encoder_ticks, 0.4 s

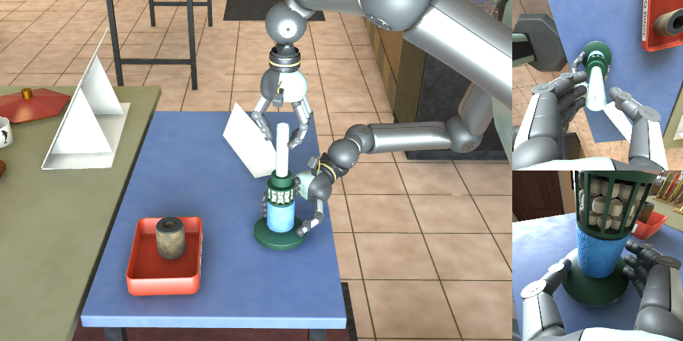R joints 3 21 -18 103 -43 -11 100, 541 0 38, 51 81 -30, 86 -48 19, 81, tips 0 -50 145, 23 49 147, 0 49 147, -23 48 147. L joints 123 6 -116 86 -71 34 -17, 550 11 256, 1 0 -100, 100 -8 1, 34, tips 0 27 145, 23 -24 146, 0 -24 147, -23 -24 146. Torso joints 697. Base. Camera 428 1065 822, 14 -84 -52, -99 -16 0
2082,2284,1840,3218,1561,1928,3189,81,0,-50,145,23,49,147,0,49,147,-23,48,147,3450,2118,730,3022,1244,2433,1854,34,0,27,145,23,-24,146,0,-24,147,-23,-24,146,697,0,0,2048

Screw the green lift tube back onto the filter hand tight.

2080,2284,1836,3208,1562,1927,3182,84,0,-53,145,23,49,147,0,49,147,-23,43,147,3448,2115,728,3015,1243,2436,2434,33,0,27,145,23,-24,146,0,-25,147,-23,-24,146,698,0,0,2048
